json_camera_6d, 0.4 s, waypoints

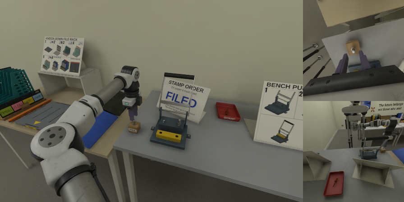R -92 76 687, 0 86 51, 31 -48 82, 33. Camera 515, 0 -86 -51
{"arm": {"position": [-0.092, 0.076, 0.687], "rotation": [-0.951, -0.156, 0.265, 0.308, -0.482, 0.820], "gripper": 0.033}}

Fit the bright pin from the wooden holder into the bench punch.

{"arm": {"position": [-0.091, 0.107, 0.705], "rotation": [-0.951, -0.157, 0.265, 0.308, -0.483, 0.820], "gripper": 0.027}}
